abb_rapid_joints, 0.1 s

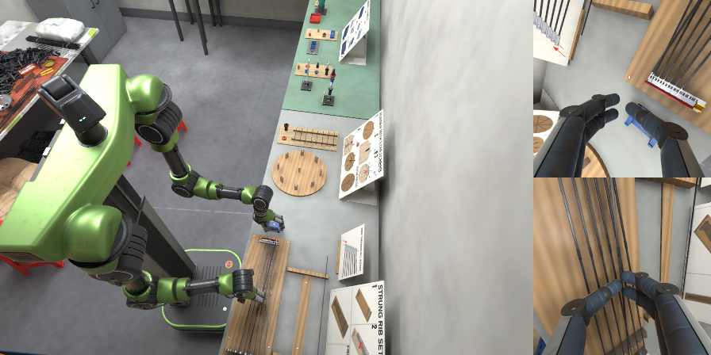R joints -6 -18 113 3 -105 20, 396 -203 869, 49 -12 -87, 84 -19 50, 0, tips 0 -9 145, 12 8 147, -12 8 146. L joints -14 -7 108 13 -104 23, 470 107 897, 54 -8 -84, -83 -20 -52, 8, tips 0 13 145, 12 -12 146, -12 -12 146. Torso joints 729. Base. Camera 474 -470 2178, -4 55 -83, 100 2 -3
T_ROB_R: MoveAbsJ [-6.4,-17.5,113.1,3.1,-105.0,19.9], vmax, fine, tool0;
T_ROB_R: g_MoveTo 0.0;
T_ROB_R: Set_thumb [0.0,-8.8,145.3];
T_ROB_R: Set_index [11.5,7.7,146.9];
T_ROB_R: Set_middle [-11.5,7.6,146.5];
T_ROB_L: MoveAbsJ [-14.0,-6.9,107.5,12.8,-104.3,23.3], vmax, fine, tool0;
T_ROB_L: g_MoveTo 8.0;
T_ROB_L: Set_thumb [0.0,13.3,145.3];
T_ROB_L: Set_index [11.5,-11.8,146.3];
T_ROB_L: Set_middle [-11.5,-11.8,146.3];
Set_torso [729.0];
Set_base [0.0,0.0,0.0];

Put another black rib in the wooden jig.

T_ROB_R: MoveAbsJ [-9.4,-25.3,118.1,3.8,-102.1,23.8], vmax, fine, tool0;
T_ROB_R: Set_thumb [0.0,-4.6,143.3];
T_ROB_R: Set_index [11.5,4.0,145.0];
T_ROB_R: Set_middle [-11.5,3.9,144.9];
T_ROB_L: MoveAbsJ [-14.0,-6.8,107.4,12.8,-104.2,23.3], vmax, fine, tool0;
T_ROB_L: g_MoveTo 8.8;
T_ROB_L: Set_thumb [0.0,14.0,145.8];
T_ROB_L: Set_index [11.5,-12.1,146.4];
T_ROB_L: Set_middle [-11.5,-12.1,146.4];
Set_base [0.0,-0.1,0.0];
